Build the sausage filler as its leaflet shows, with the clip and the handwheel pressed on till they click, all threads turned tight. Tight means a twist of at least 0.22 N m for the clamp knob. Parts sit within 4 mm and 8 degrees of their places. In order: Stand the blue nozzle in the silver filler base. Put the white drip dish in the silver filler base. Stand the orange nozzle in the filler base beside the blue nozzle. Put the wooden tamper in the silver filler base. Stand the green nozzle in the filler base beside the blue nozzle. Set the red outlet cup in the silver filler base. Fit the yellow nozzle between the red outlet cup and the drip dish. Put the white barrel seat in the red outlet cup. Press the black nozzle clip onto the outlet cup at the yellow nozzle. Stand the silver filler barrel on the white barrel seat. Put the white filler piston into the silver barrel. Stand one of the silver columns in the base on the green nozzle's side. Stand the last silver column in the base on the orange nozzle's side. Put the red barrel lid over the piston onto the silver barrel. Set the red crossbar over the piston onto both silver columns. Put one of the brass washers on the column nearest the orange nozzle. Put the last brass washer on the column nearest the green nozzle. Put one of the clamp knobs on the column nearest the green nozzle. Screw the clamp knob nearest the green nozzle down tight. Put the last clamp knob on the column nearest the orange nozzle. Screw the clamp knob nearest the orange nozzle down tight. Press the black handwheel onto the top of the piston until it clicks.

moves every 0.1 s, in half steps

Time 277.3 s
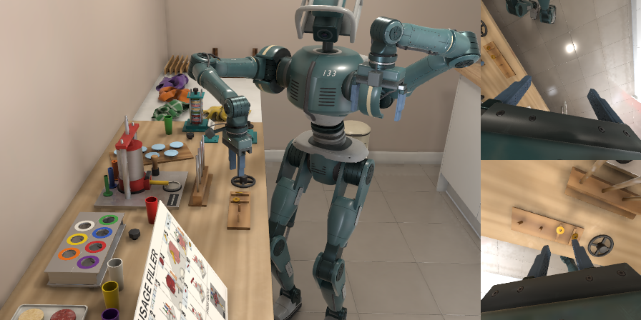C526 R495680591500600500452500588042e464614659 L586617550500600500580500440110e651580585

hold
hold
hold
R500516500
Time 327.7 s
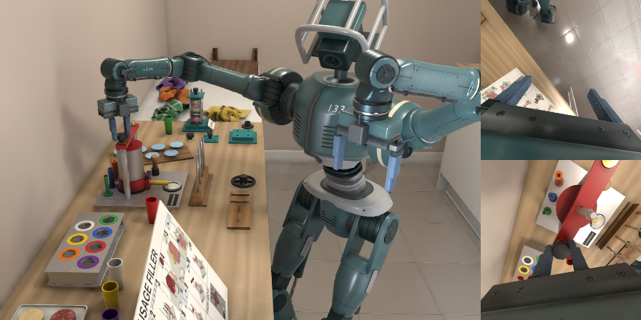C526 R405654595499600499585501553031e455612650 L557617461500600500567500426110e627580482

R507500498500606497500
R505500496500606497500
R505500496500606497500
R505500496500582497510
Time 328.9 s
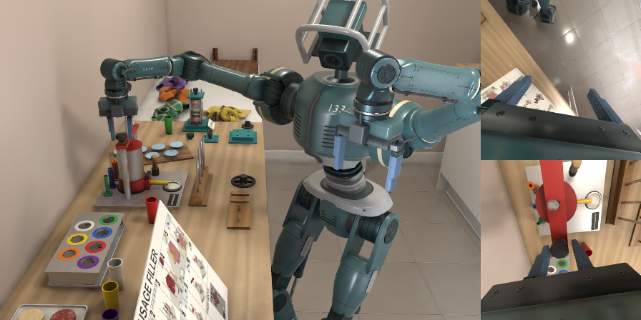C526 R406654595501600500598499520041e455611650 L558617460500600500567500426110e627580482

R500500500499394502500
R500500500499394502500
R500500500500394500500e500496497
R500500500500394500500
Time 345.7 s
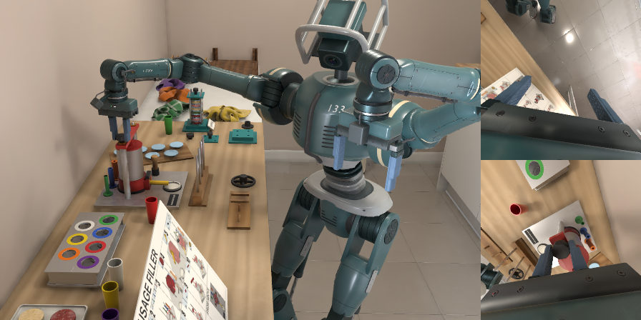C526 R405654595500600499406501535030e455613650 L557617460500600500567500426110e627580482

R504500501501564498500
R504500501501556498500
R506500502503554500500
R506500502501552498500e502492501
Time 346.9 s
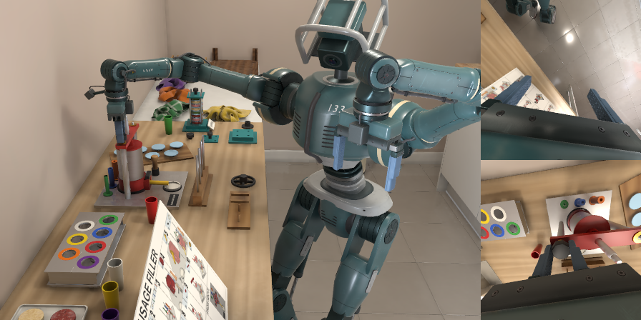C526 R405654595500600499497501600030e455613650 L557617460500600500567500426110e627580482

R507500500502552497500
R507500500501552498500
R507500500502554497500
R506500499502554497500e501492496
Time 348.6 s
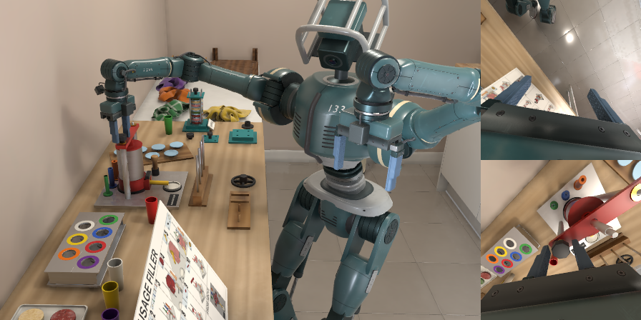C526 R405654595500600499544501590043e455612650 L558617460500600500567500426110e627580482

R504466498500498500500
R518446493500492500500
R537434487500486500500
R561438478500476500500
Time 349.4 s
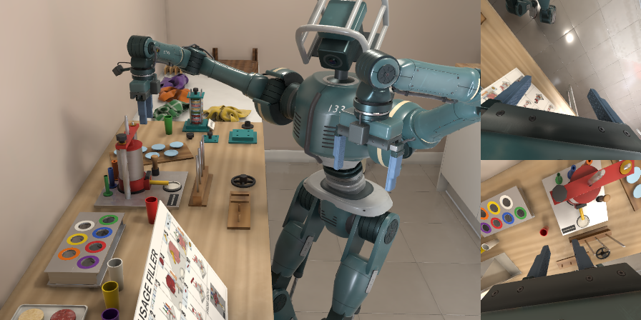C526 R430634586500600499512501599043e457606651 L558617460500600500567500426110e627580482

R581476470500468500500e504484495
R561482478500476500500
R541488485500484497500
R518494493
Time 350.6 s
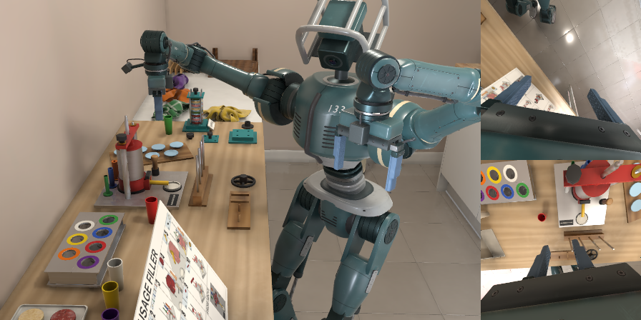C526 R436631586500600500485500599044e458605652 L558617460500600500567500426110e627580482

R444506546500468500500
R440506548501466498500
R441506546501464498500
R441506546502464501503
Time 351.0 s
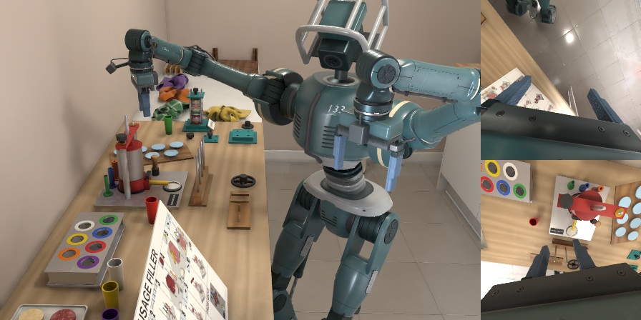C526 R424632596501600500460500592049e458608655 L558617460500600500567500426110e627580482

R440506548500464503500
R440506548500464500500e504502508
R440506548500464500500e502498504
R441506546500464500503
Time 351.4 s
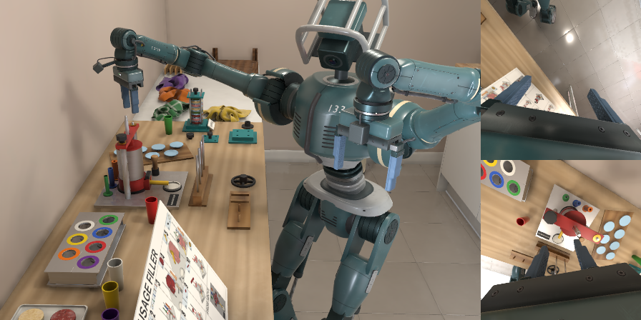C526 R411634606500600500438500578052e458609656 L558616460500600500567500426110e627580482

R440506548502462501500
R440506548502462501500
R445506544500466500500
R450506541500470500500
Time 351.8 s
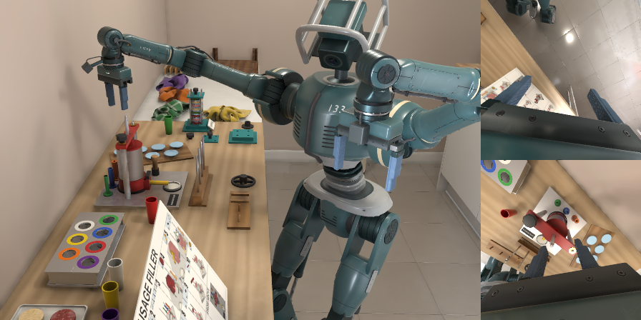C526 R399635616501600500420501559052e457609654 L558617460500600500567500426110e627580482

R462504529502478501500
R474502518502484501503
R489500509
hold
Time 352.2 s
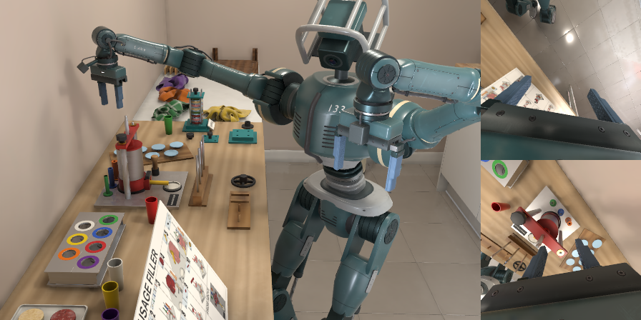C526 R394635620500600501414500551055e456608651 L558617460500600500567500426110e627580482

hold
R500500500
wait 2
B501500497
B502500489
B505500478
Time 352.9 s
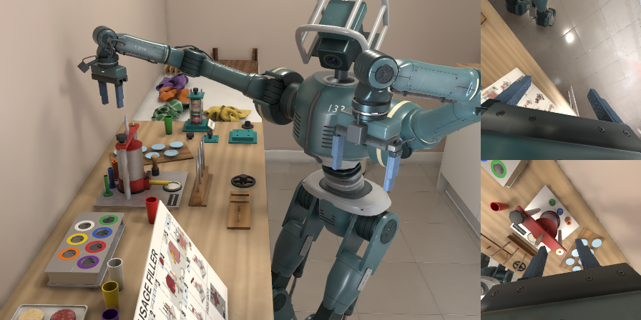C526 R394635622500600501415499553055e457608653 L556617460500600500566500425110e626580481

B507500466
B510501455
B512501445
B514500438
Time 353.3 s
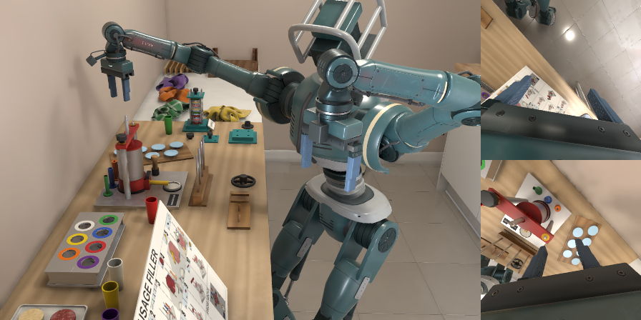C526 R397635642500600501422499563055e463608664 L537617461500600500556500417110e608580472

B515500431
B516500426
B517500422
B517500420
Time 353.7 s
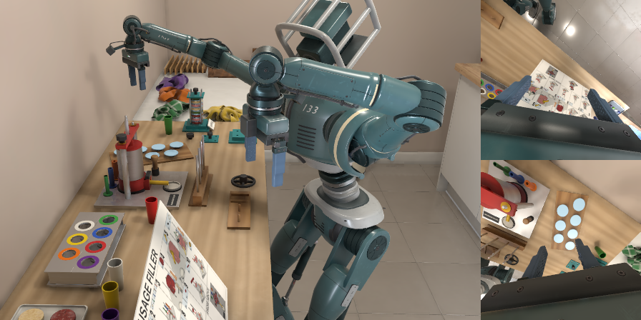C526 R407635675500600501438500578055e477608682 L504617468500600500537500407110e577580463

B517500421
B516500425
B516500429
B514501434
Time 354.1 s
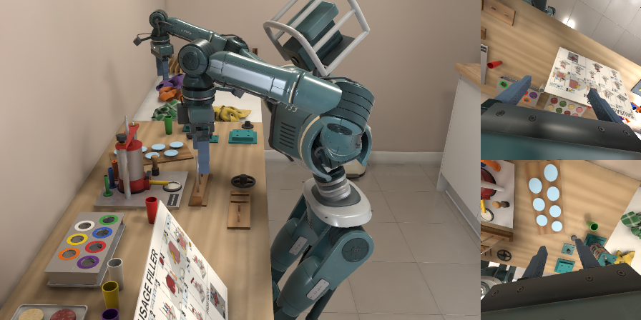C526 R426635706500600501457500590055e495608697 L473617482500600500515500401110e543580461

B512501443
B510500452
B509500462
B506500474
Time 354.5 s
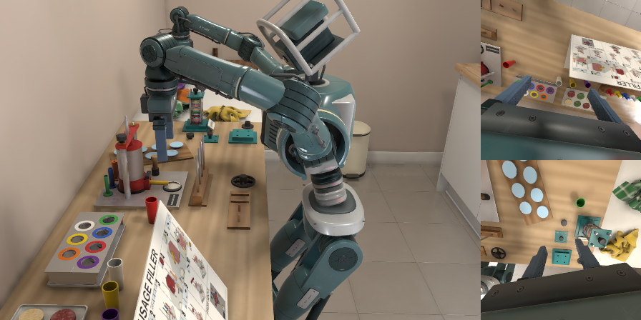C526 R441636724500600500471500596055e508608705 L455617496500600500500500400110e520580464

B503500486
hold
hold
hold
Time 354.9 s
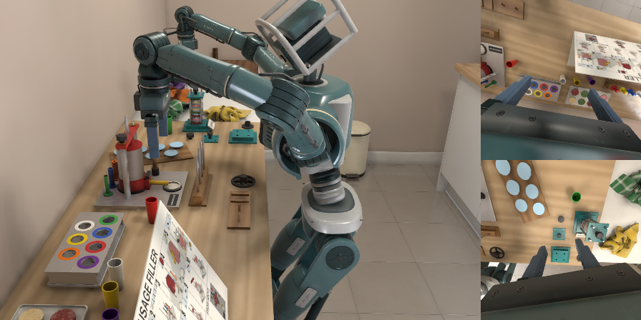C526 R444635726500600500474500596055e511608706 L452617498500600500498500400110e517580465

hold
hold
R500516500
R500536500
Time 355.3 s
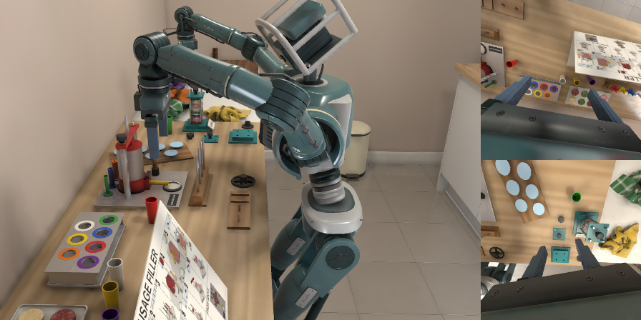C526 R444637726500600501474499596055e511609706 L452617498500600500498500400110e517580465

R502562501
R500580503
R500594503
R500600500
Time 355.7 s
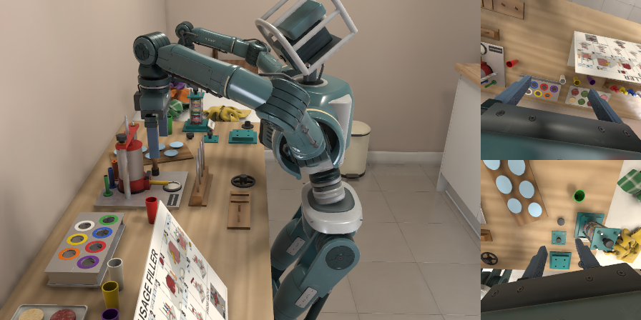C526 R444653727501600501474499596055e515615709 L452617498500600500498500400110e517580465

R500604500
R499602502499500502500
R502604501
R502602501
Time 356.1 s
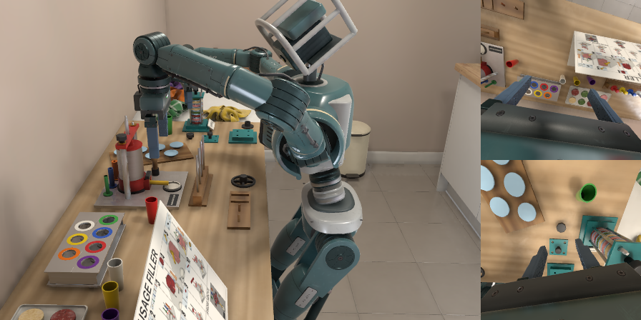C526 R444675727500600500474500597055e517622711 L452617498500600500498500400110e517580465

R500596500
R500586500e492512497
R499562502
R500536500499500502500
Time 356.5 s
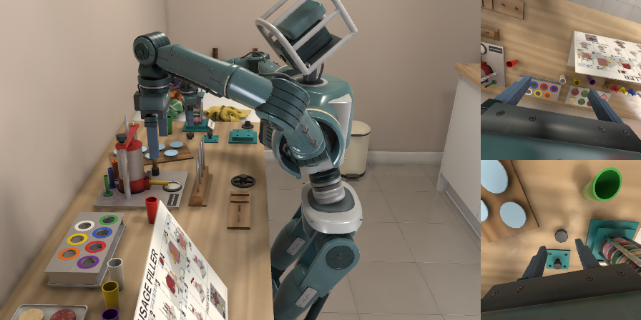C526 R444693727500600500474500597055e516625710 L452617498500600500498500400110e517580465

R500518500
R502508501
hold
R500500500
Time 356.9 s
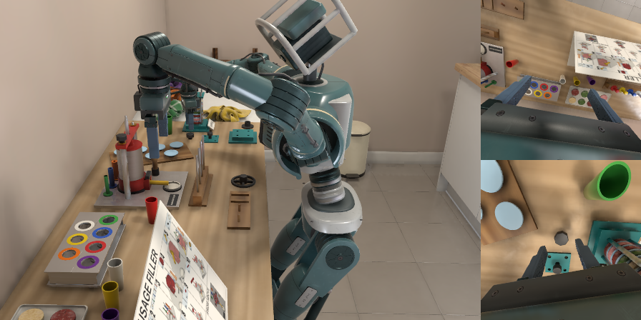C526 R444696727500600500474500597055e516626710 L452617498500600500498500400110e517580465

hold
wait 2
R499516502
R499532502
R502544501
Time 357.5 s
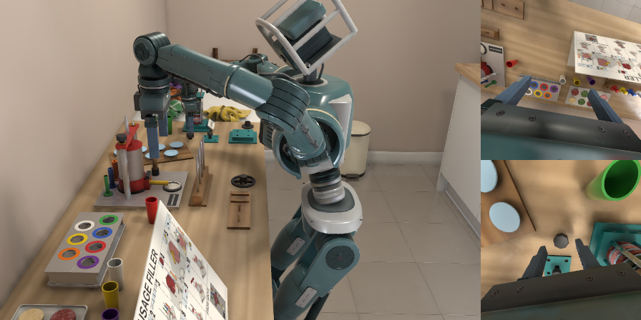C526 R444700727500600500474500597055e515627710 L452617498500600500498500400110e517580465

R500546500
R500540500
R500528500
hold
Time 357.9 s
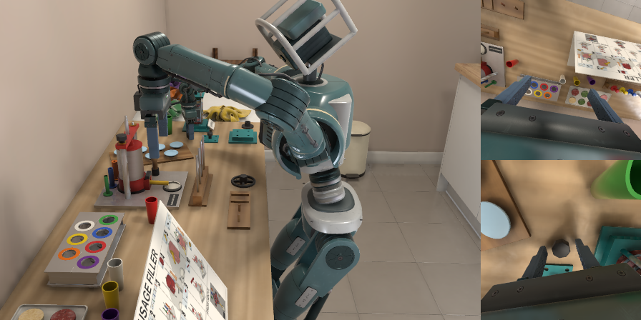C526 R444708727500600500474500597055e513629709 L452617498500600500498500400110e517580465

hold
R500500500
R500500500501502498460
R500500500500502497460
R500500500500500500460
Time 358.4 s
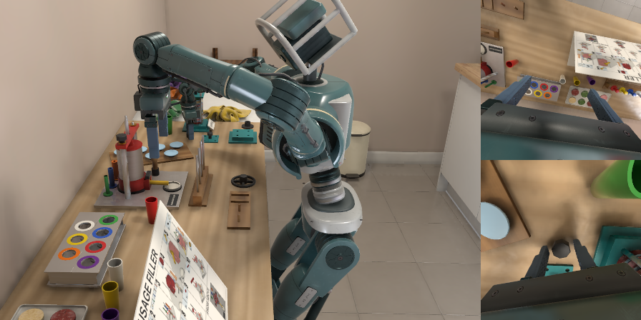C526 R444708727501600500475500597043e513629709 L452617498500600500498500400110e517580465

R500500500500498500460
R502500501500500500466
R500500500
hold
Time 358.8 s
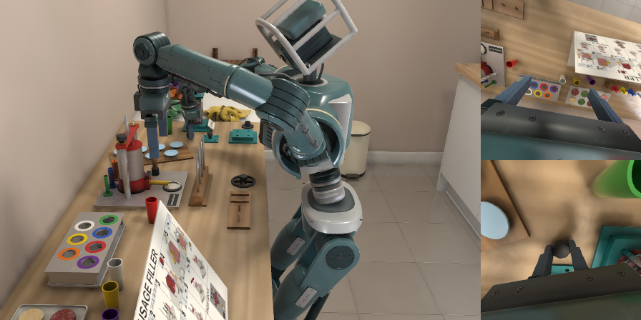C526 R444708727500600500475500597031e513629709 L452617498500600500498500400110e517580465

hold
R500482500
R500460497
R495434486
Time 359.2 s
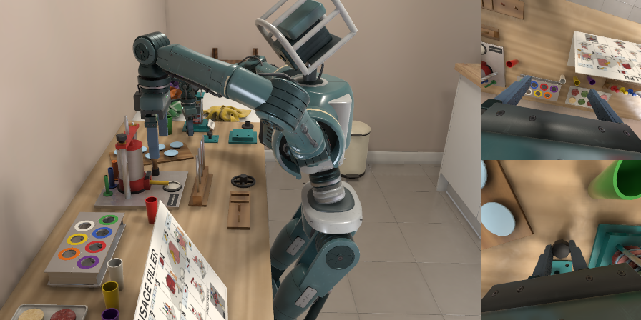C526 R444702727500600500475500597031e514628710 L452617498500600500498500400110e517580465

R488416472500498500500
R479414450
R472420433500498500500
R469428420
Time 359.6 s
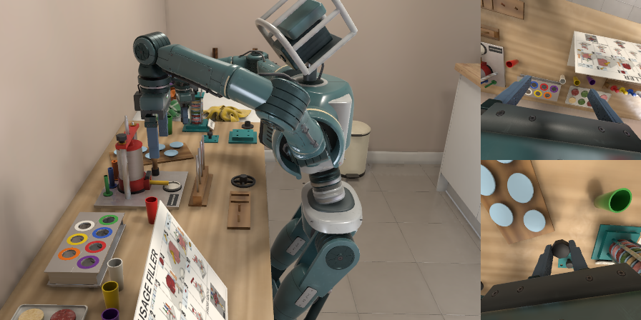C526 R439685715500600500473500596031e514624710 L452617498500600500498500400110e517580465

R465434415500496500500e471472486
R465442410
R464448407500496500500
R464454404
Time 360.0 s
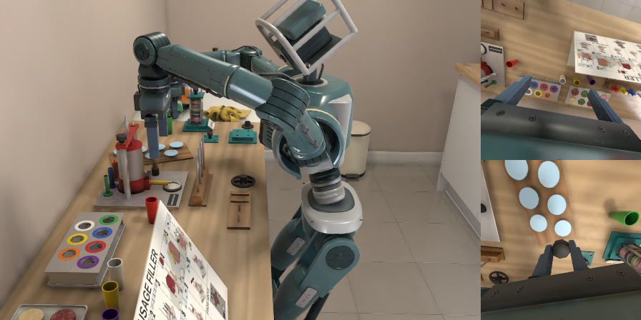C526 R431672696500600501471499596031e507619706 L452617498500600500498500400110e517580465

R462456406498498499500
R461456404498496499500
R462456406
R462456403499498502500e447470454
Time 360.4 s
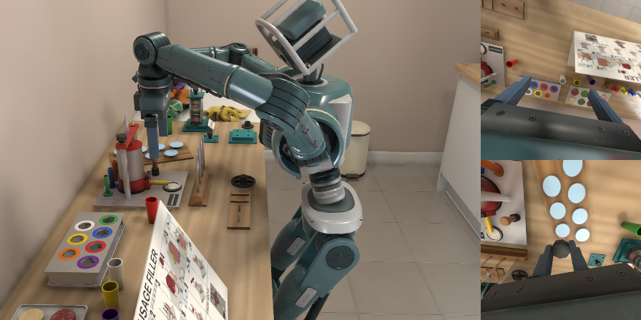C526 R423663675501600500469500595031e496614699 L452617498500600500498500400110e517580465

R462456403499498502500
R461454404499496502500
R462456406500496500500
R462456403
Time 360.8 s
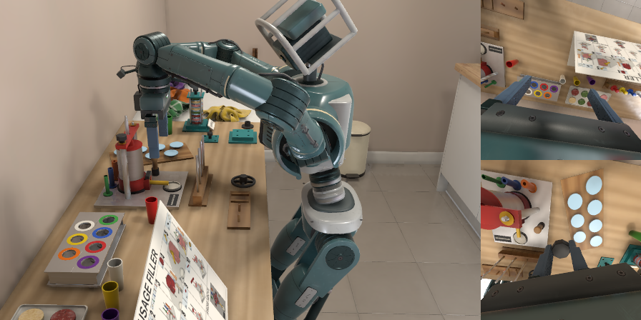C526 R415653654500600500467500594031e485608686 L452617498500600500498500400110e517580465

R462458406500498500500
R465458410500496500500
R467462419
R474470437500498503500
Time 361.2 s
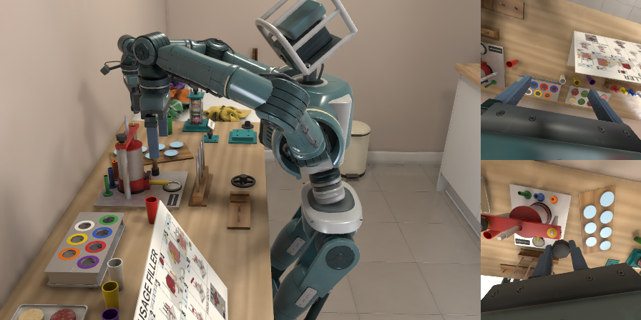C526 R408644636501600500465500594031e475604670 L452617498500600500498500400110e517580465

R484480458
R493490480
hold
hold
hold
